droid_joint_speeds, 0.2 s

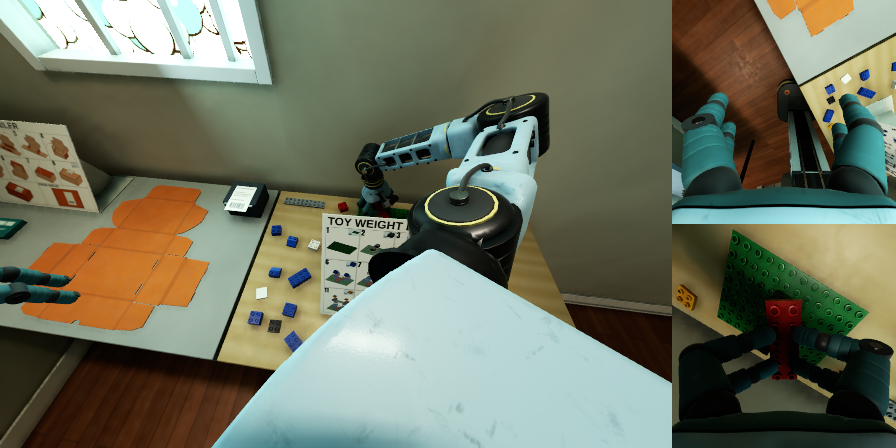R joints 66 94 -101 101 -105 68 135, 286 -541 841, -20 -17 -96, 51 82 -25, 14, tips 19 -15 109, 19 15 110, -19 14 109, -19 -14 109. L joints 111 42 -93 100 -73 98 -31, 458 152 1143, 0 0 -100, 0 -100 0, 112, tips 19 66 131, 19 -66 131, -19 -66 131, -19 66 131. Torso joints 749. Base. Head -52 54. Camera 98 -59 1440, 36 -46 -81, -79 -62 0

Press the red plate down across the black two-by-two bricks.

[0.53, 0.38, -0.66, -0.23, 0.66, -0.68, 0.21, 1.00, 0.000, 0.000, 0.000, 0.000, 0.000, 0.000, 0.000, 0.000, 0.000, 0.000, 0.000, 0.000, 0.01, 0.00, -0.01, 0.00, 0.01, -0.01, -0.01, 0.00, 0.000, 0.000, 0.000, 0.000, 0.000, 0.000, 0.000, 0.000, 0.000, 0.000, 0.000, 0.000, -0.001, 0.000, 0.000, 0.00, 0.00, 0.00]
